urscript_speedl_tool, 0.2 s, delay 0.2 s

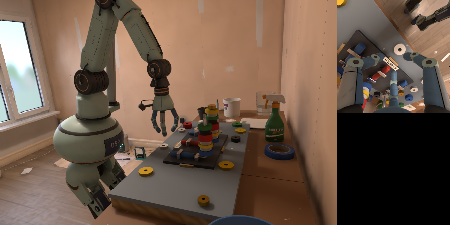R -39 300 870, 1 100 0, 7 0 100, 51, tips 0 -33 146, 29 16 147, -29 17 147. Base. Camera 1196, -2 25 97, 100 8 0

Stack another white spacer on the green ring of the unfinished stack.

speedl(in_tool([0.009, 0.007, 0.035, 0.02, -0.01, -0.03]), a=5)
rq_move(164)
set_thumb([0.000, 0.000, 0.000])
set_index([0.000, 0.000, 0.000])
set_middle([0.000, 0.000, 0.000])
set_base([0.000, 0.000, 0.00])
